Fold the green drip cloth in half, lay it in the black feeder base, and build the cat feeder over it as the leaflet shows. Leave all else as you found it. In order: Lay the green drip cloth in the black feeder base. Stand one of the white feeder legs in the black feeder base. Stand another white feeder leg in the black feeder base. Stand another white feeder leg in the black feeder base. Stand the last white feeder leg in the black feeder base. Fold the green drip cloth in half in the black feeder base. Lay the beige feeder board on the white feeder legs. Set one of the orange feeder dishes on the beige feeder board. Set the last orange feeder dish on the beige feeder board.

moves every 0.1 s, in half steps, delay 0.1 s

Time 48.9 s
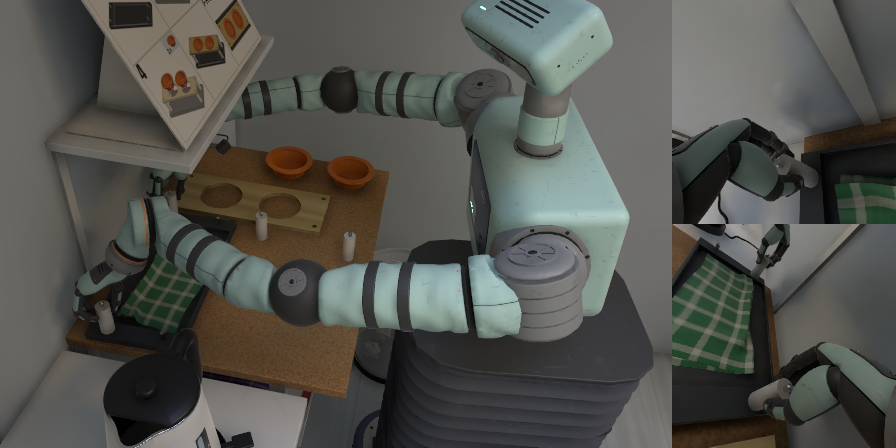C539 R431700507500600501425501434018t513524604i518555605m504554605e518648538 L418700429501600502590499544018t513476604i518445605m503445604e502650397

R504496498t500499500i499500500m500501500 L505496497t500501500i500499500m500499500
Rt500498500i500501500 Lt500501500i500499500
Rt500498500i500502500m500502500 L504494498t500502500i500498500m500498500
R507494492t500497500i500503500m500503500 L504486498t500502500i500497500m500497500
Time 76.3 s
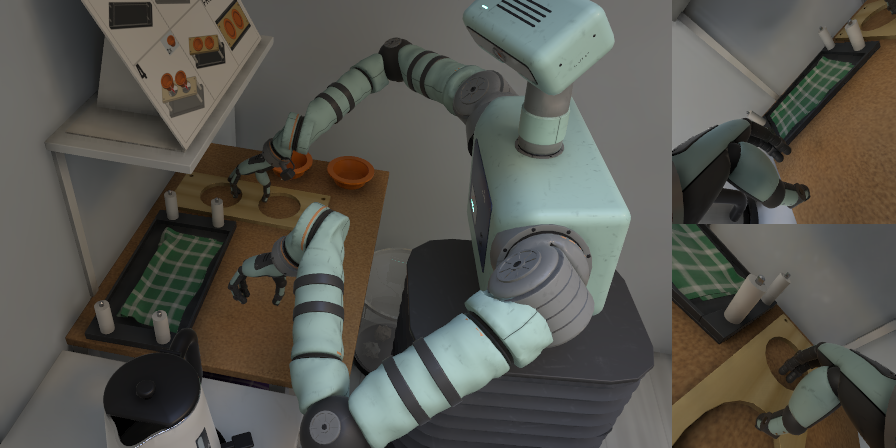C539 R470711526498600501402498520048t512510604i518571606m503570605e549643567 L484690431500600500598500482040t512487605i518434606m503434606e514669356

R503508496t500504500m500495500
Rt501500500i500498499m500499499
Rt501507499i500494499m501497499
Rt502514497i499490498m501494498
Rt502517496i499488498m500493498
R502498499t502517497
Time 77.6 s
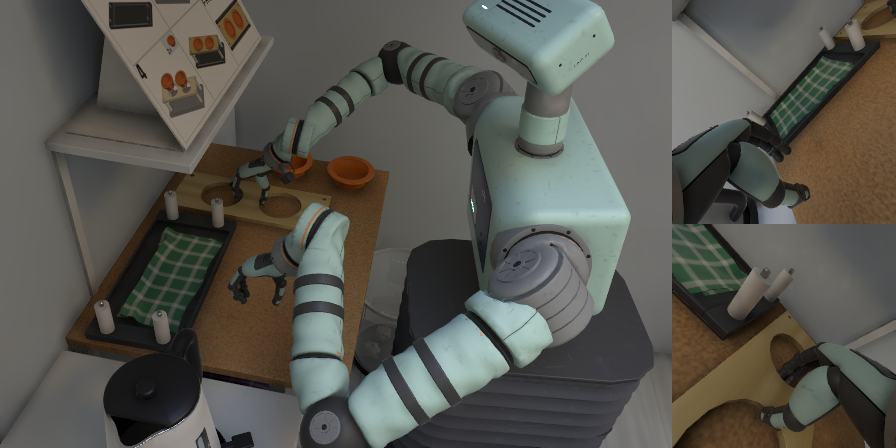C539 R470712526498600501402498520036t513515604i518563605m503564606e548645567 L484690431500600500598500482040t512487605i518434606m503434606e514669356

R503424496
R502414495500498500500
R501418493500496500500
R499438480500488500500
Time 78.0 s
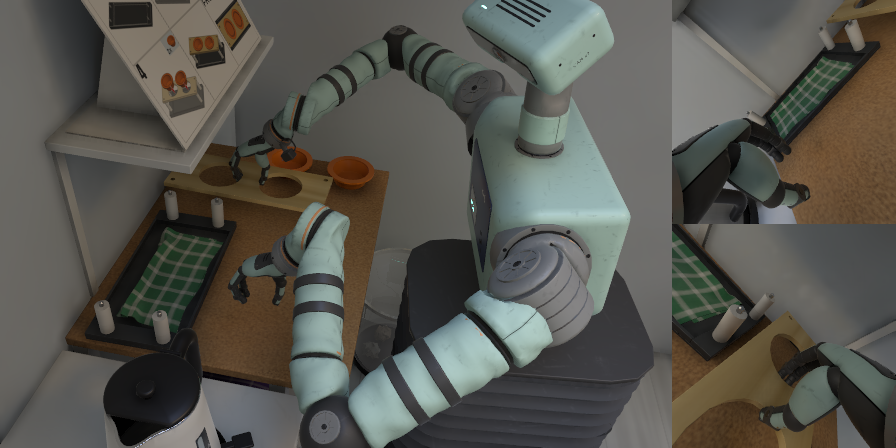C539 R470696525497600501402497519036t513515604i518563605m503563606e550637569 L484690431500600500598500482040t512487605i518434606m503434606e514669356

R495458466500480500500e488482495
R494478455500472500500e482492492
R494490446500466500500
R492496443500464500500
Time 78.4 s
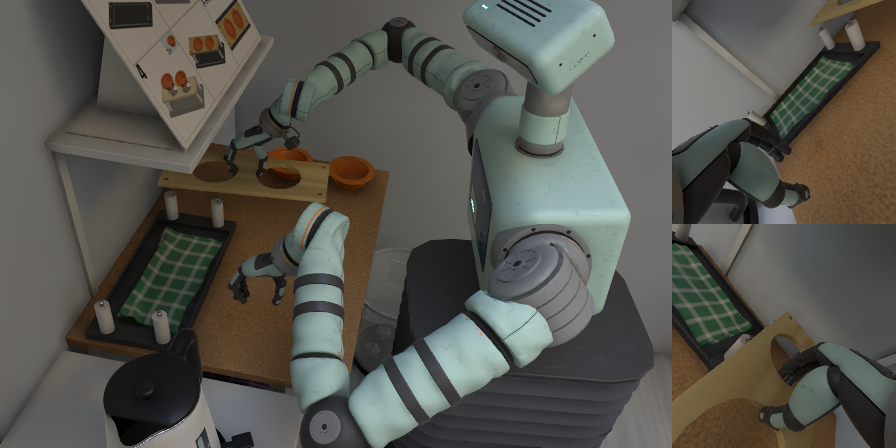C539 R469689518498600500400498502036t513515604i518563605m503563606e548632568 L484690431500600500598500482040t512487605i518434606m503434606e514669356

R492496443500464500500
R494496442500464500500
R494496442500464500500
R492494443498464501500
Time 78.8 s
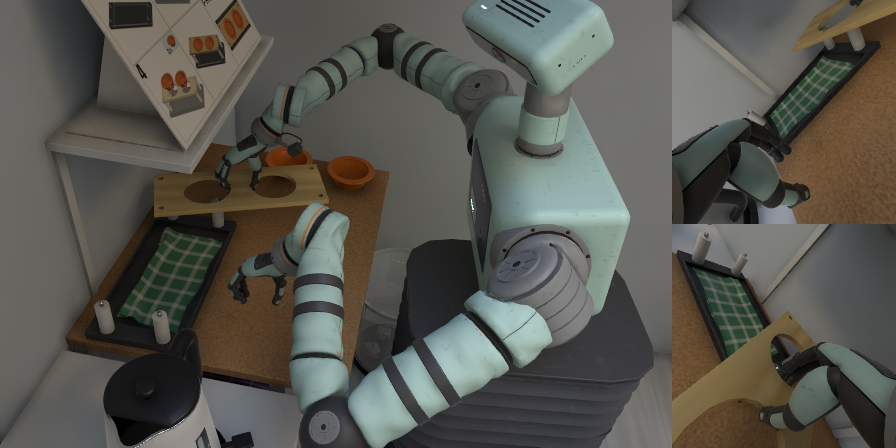C539 R467689505498600500403498474036t513515604i518563605m503563606e543635565 L484690431500600500598500482040t512487605i518434606m503434606e514669356

R492496443498464501500
R488496443500464500500
R481496447500464500500t500519496m500494498
R475496450500462500500
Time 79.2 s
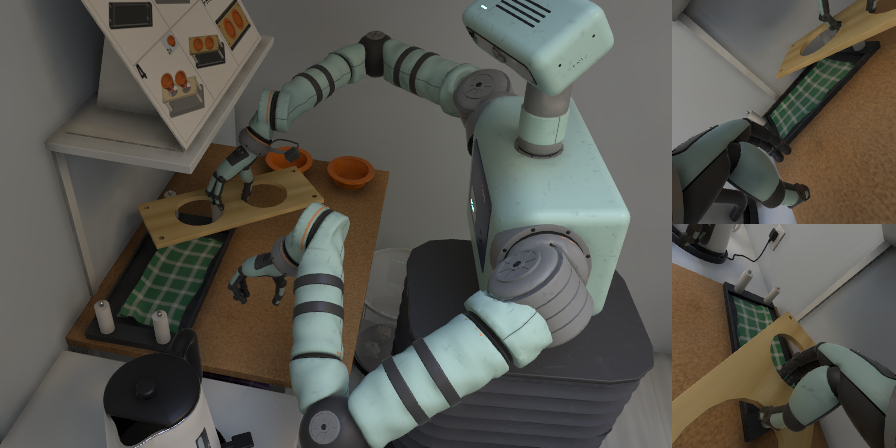C539 R464689492498600499414498448036t513515604i518563605m503563606e536637560 L484690431500600500598500482040t512487605i518434606m503434606e514669356

R471496454501462502500
R466496457499464503500
R460496460498464501500
R461496462500464500500
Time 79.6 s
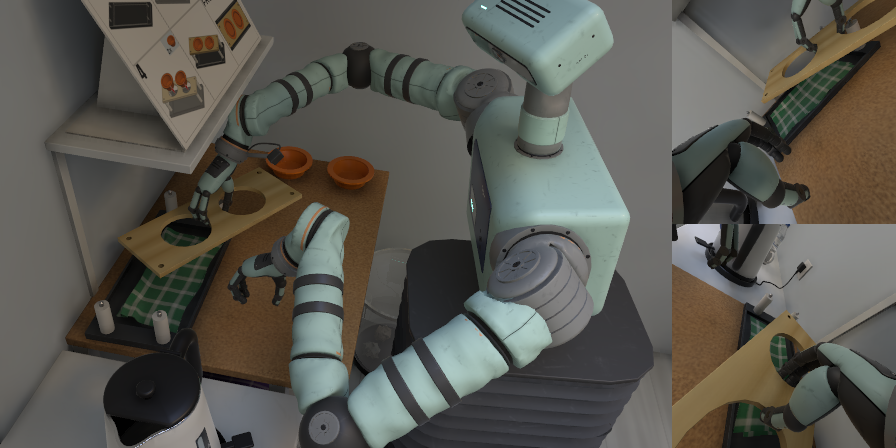C539 R456690482499600498433498426036t512515604i518563605m503564606e527640552 L484690431500600500598500482040t512487605i518434606m503434606e514669356

R460498463501464502500
R460496463501464502500
R460496463501464502500
R460496463501464502500
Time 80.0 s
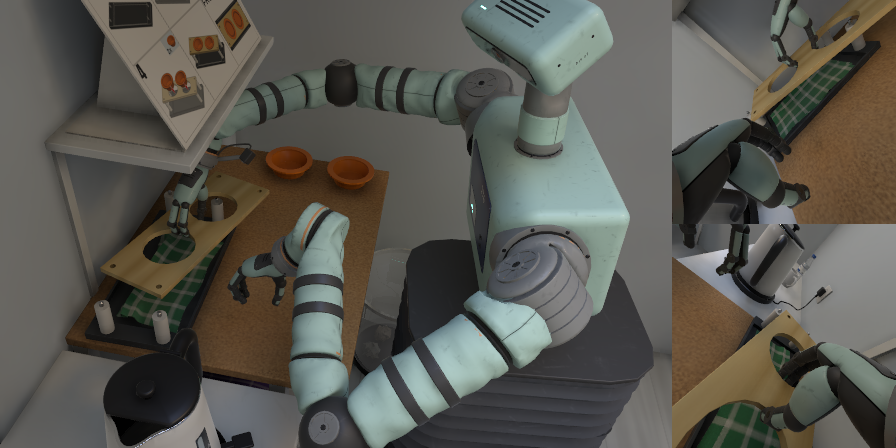C539 R447690474500600498456498410036t512515604i518563605m503564606e518644538 L484690431500600500598500482040t512487605i518434606m503434606e514669356

R460498464501466502500t503518496
R468498470501472502500
R476496477501478502500
R488496486501488502500
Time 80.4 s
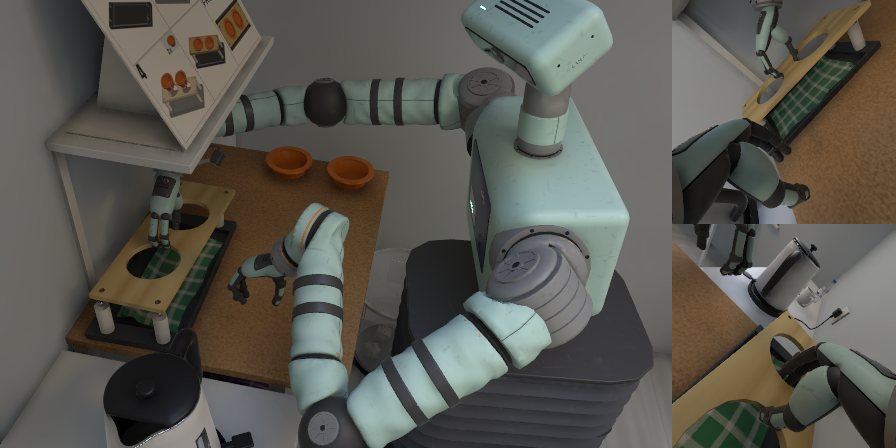C539 R438691467500600498479498402036t513515604i518563605m503564605e510645519 L484690431500600500598500482040t512487605i518434606m503434606e514669356

R499496494501496502500
hold
hold
R504496503
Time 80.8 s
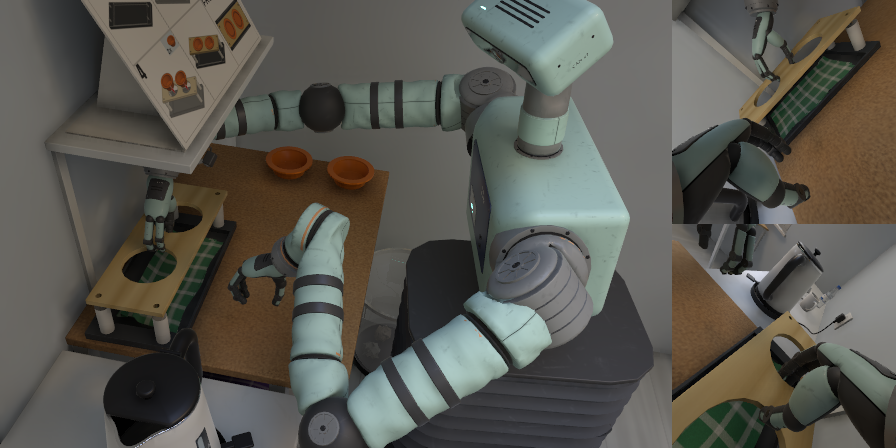C539 R437690465500600498483498401036t513515604i518563605m503564605e508644511 L484690431500600500598500482040t512487605i518434606m503434606e514669356

hold
hold
R504496500501498502500
R504498503502496504500
hold
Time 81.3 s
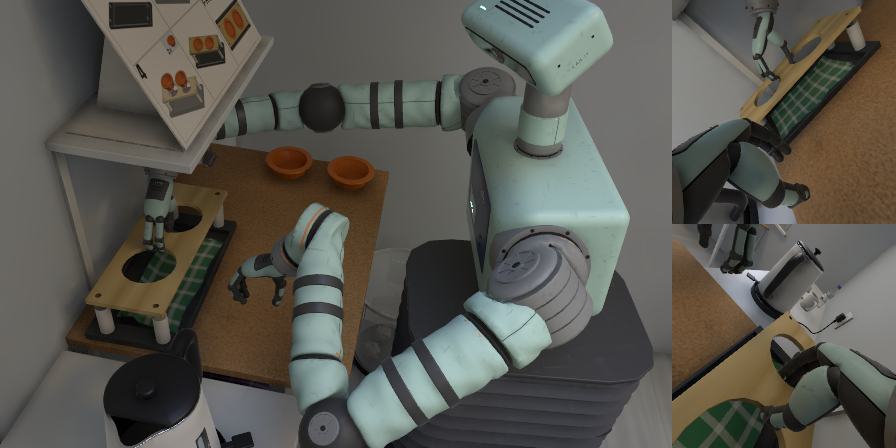C539 R437691465499600498484498401036t513515604i518563605m503564605e508644511 L484690431500600500598500482040t512487605i518434606m503434606e514669355

hold
hold
Rt500518496
hold
R507494501
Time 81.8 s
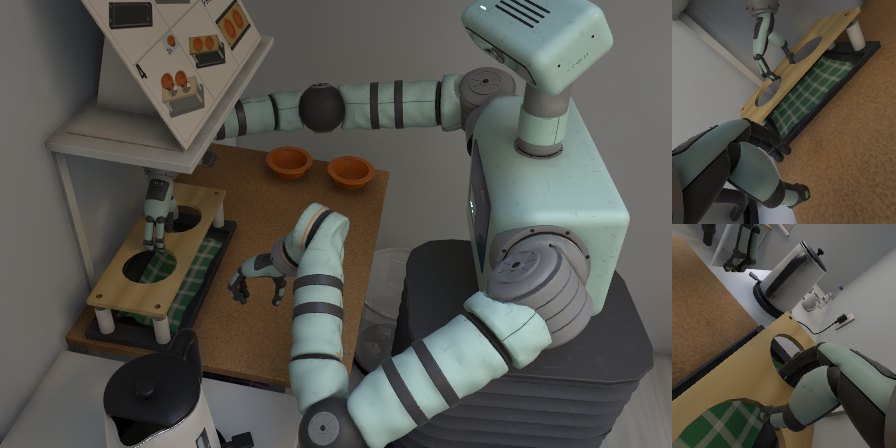C539 R437691466498600499485498401036t513515604i518563605m503564605e508644511 L484690431500600500598500482040t512487605i518434606m503434606e514669355

hold
R505496502
hold
hold
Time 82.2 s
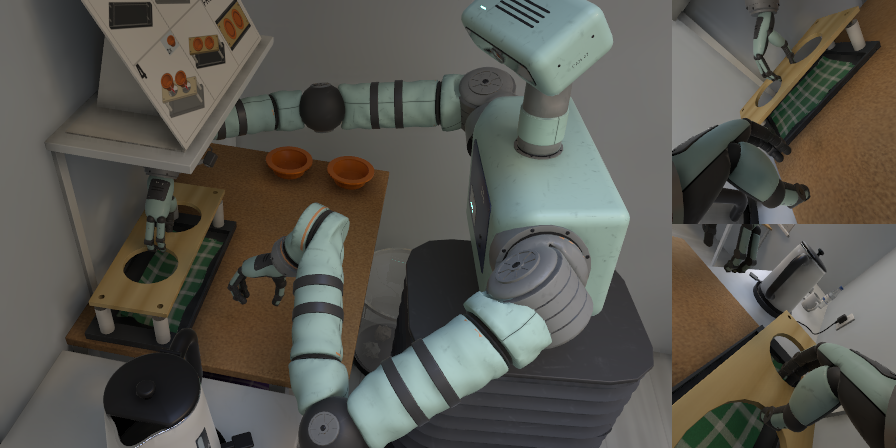C539 R437691466498600499485498401036t512515604i518563605m503564605e508644512 L484690431500600500598500482040t512487605i518434606m503434606e514669355

hold
R504494500500502500500
R504496498
R504500500499502498500
R504504500
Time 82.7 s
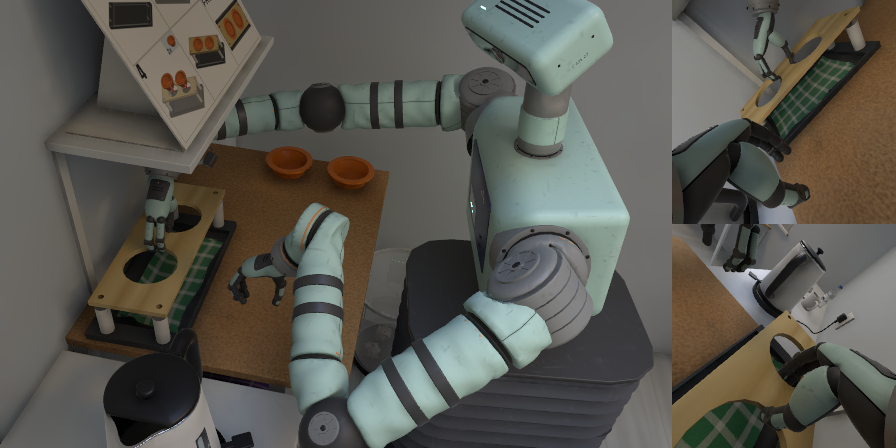C539 R437691466499600499484498401036t512515604i518563605m503564605e508644512 L484690431500600500598500482040t512487605i518434606m503434606e514669355

R504508500
R504506500
R506504499
hold
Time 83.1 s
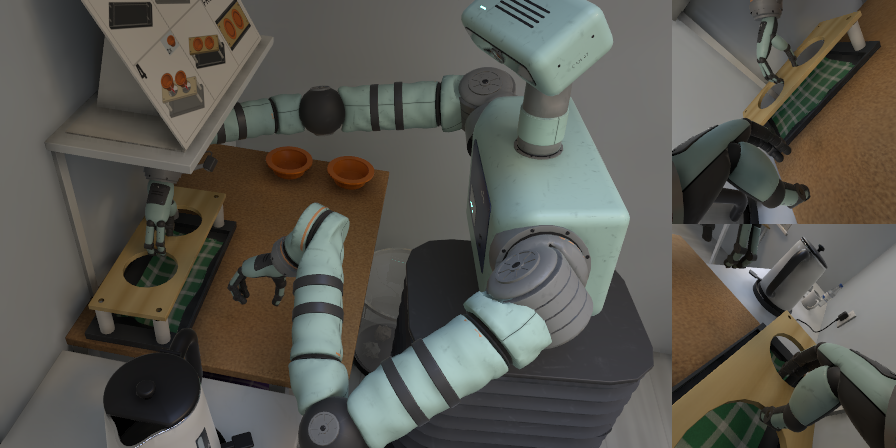C539 R437694466499600498483498401036t512515604i518563605m503564605e508645511 L484690431500600500598500482040t512487605i518434606m503434606e514669355

hold
Rt502514498i499492499m500495499
Rt500505500i500497500m500498500
Rt500499500i500501500m500501500
R503494501t500499500i500501500m500501500
R503490501t500498500i500502500m500502500
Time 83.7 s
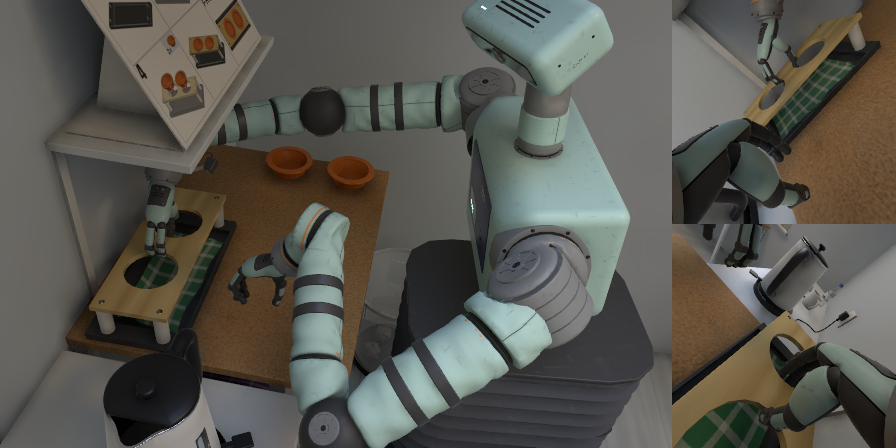C539 R437694465499600498483498401039t512513605i518565606m503565606e508645511 L484690431500600500598500482040t512487605i518434606m503434606e514669355

R504484500t500498500i500502500m500502500
R504478500t500495500i500505500m500505500
R505476502t501504500i500496500m500496500
R508482507499502503500i500496499m500497499
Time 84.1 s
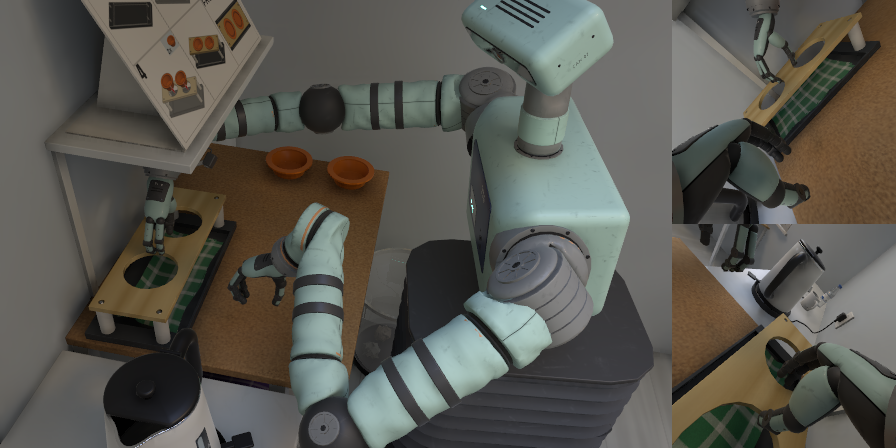C539 R437691465499600498483498401045t512510605i518568606m503568606e508644511 L484690431500600500598500482040t512487605i518434606m503434606e514669356

R512492518497504504500t501512499i499492499m500495499
R521496543495510503500t500503500i500497500m500497500
R532498569491514505500t500505499i500497500m500497500e535516599
R542498586489518508500t500498500i500501500m500499500
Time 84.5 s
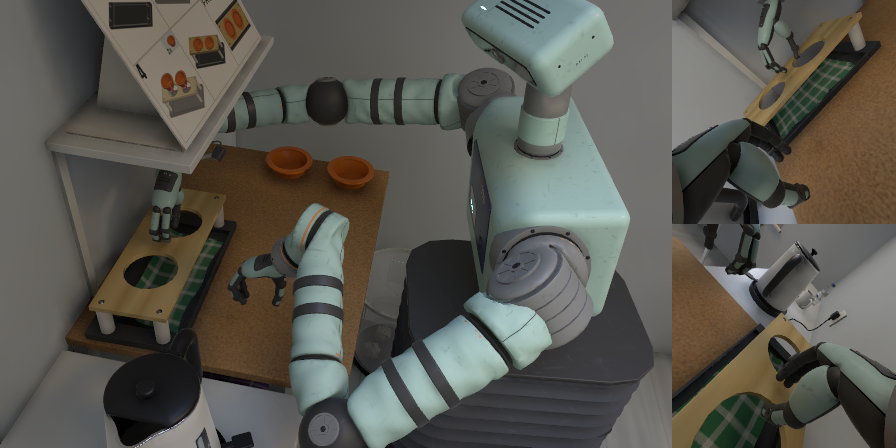C539 R440689472496600496478495403031t513519604i518561605m503563605e510645521 L484690431500600501598500482040t512487605i518434606m503434606e514669355

R544496594487520509500i500501500
R543496597486522508500
R545498596488522507500
R545498596489520508500
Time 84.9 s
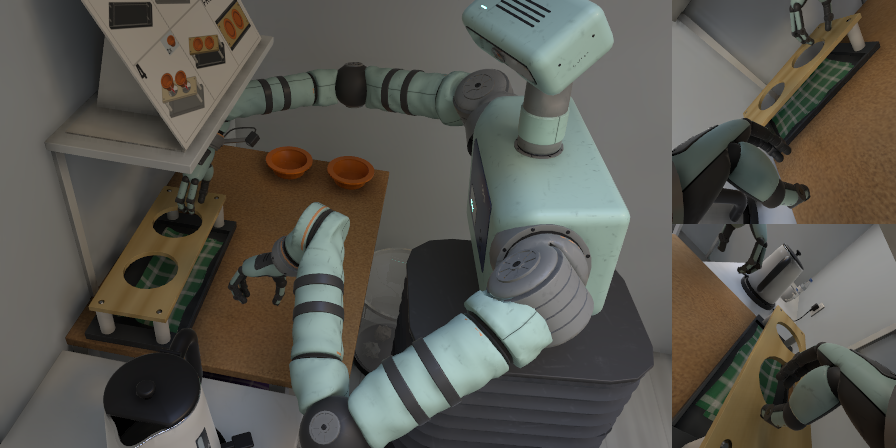C539 R448689493488598487463484409032t513517604i518562605m503562605e525649546 L484690431500600500598500482040t512487605i518434606m503434606e514669355

R545498596489520508500
R547500595486522508500e585500561
R550502593486522508500
R558504591487522509500
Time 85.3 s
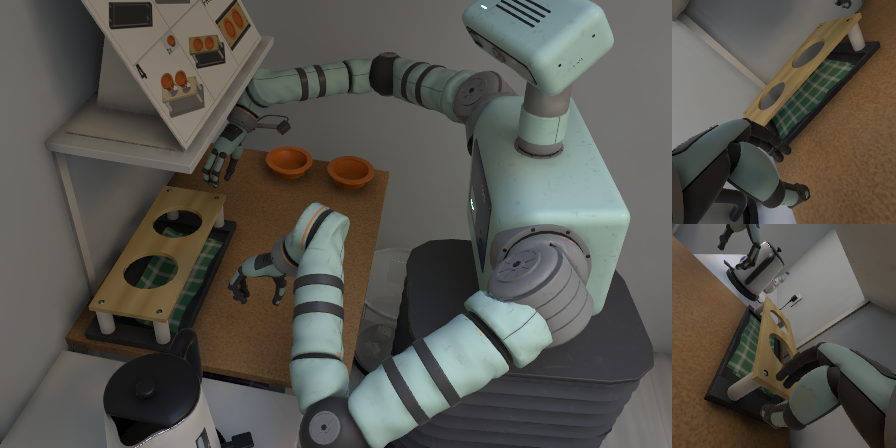C539 R458690514479596481450472418032t513517604i518562605m503562605e544650563 L484690431500600500598500482040t512487605i518434606m503434606e514669355

R565508588487524509500
R571510582487524509500
R576512577487522509500
R575514573489522508500
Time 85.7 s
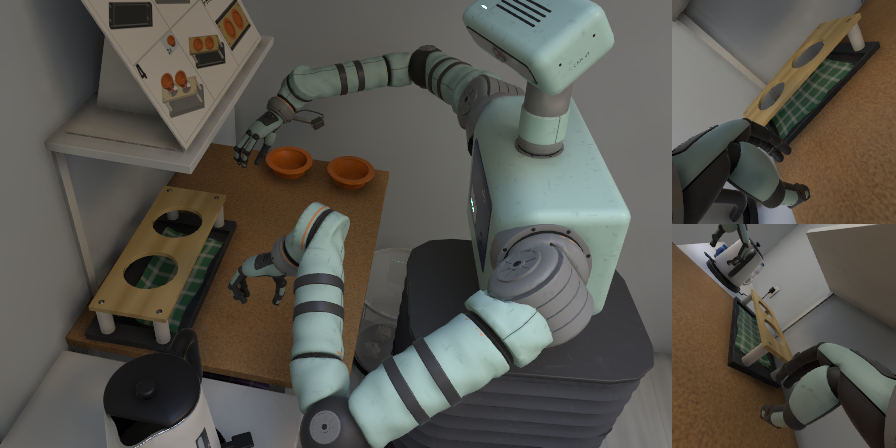C539 R472692534468592476439461432032t513517604i518562605m503562605e567649573 L484690431500600500598500482040t512487605i518434606m503434606e514669355

R576516570489522508500e602536500
R578516569487522509500e602556486
R577516572487522509500e599558477
R576516570489522508500e591558467
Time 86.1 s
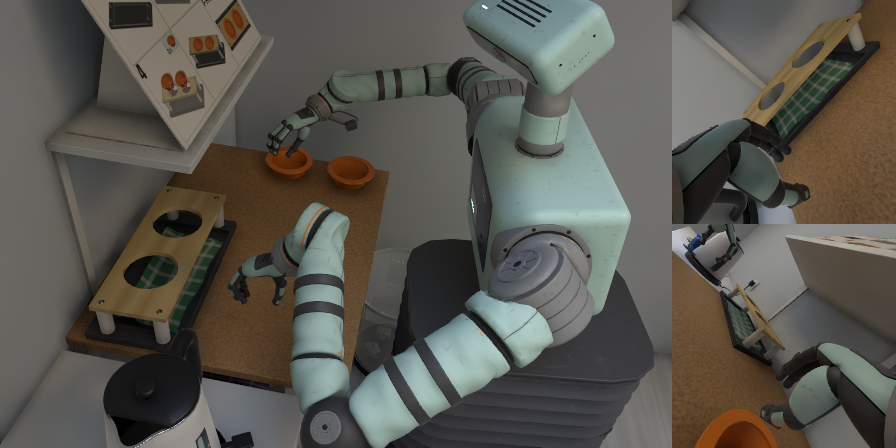C539 R489695550457587474432450447032t513517604i518562605m503562605e590655574 L484690431500600500598500482040t512487605i518434606m503434606e514669355

R575516568489520508500e580560459
R565514558490518507500e562552460
R550512543491514505500e542538468
R528508523495508503500e520520482
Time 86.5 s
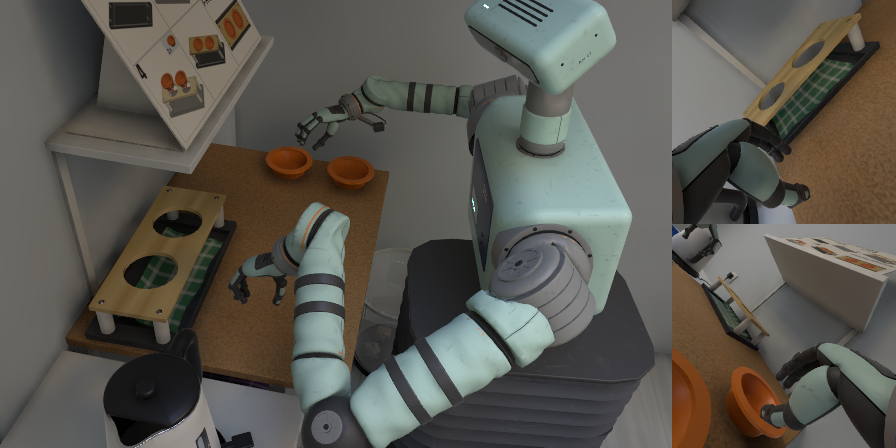C539 R503698564449582474428443461032t513517604i518562605m503562605e609666566 L484690431500600500598500482040t512487605i518434606m503434606e514669355

R511502508498504501500
hold
hold
hold
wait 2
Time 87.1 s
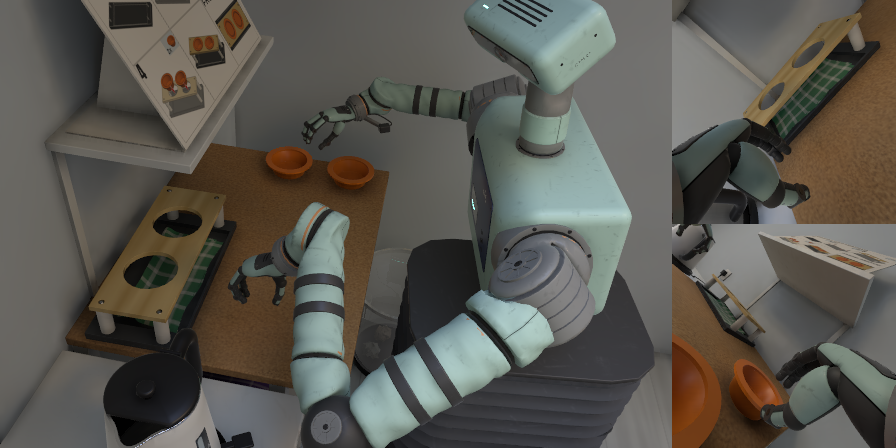C539 R506699567447581474427441464032t513517604i518562605m503562605e612668563 L484690431500600500598500482040t512487605i518434606m503434606e514669356

R500496496
hold
hold
hold
R498506496
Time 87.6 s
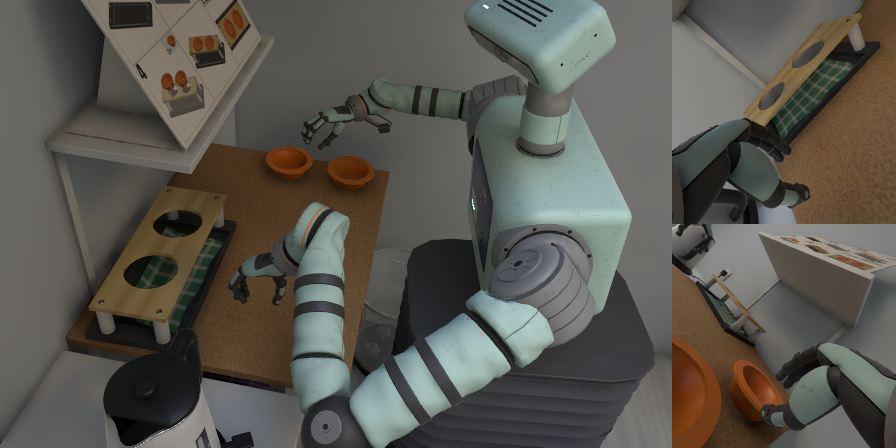C539 R505699566447581474427441464032t513517604i518562605m503562605e612668563 L484690431500600500598500482040t512487605i518434606m503434606e514669356

R493516495
R487524493
R486530491t500502500i500498500m500497500
R486526491t500505500i500496500m500495500
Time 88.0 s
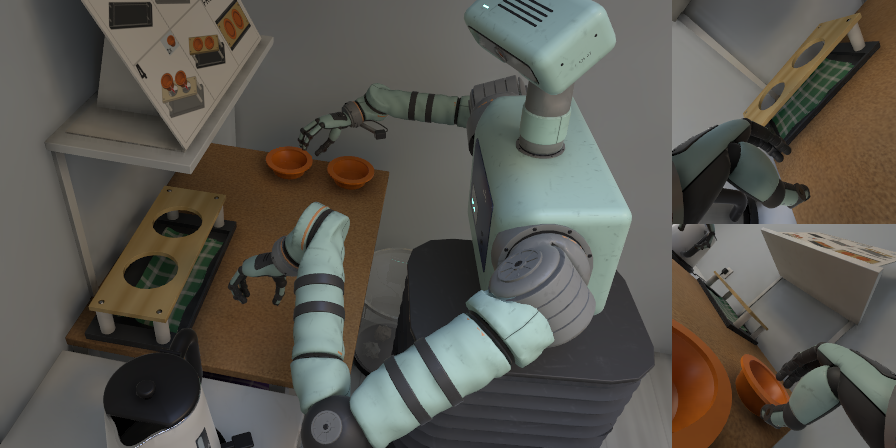C539 R503704565447581474427441464032t513517604i518562605m503562605e610671563 L484690431500600500598500482040t512487605i518434606m503434606e514669356

R489520492500500500500i500496500
R494510492t500504500i500496500m500495500
R498502496t500504500i500496500m500495500
Ri500496500m500495500
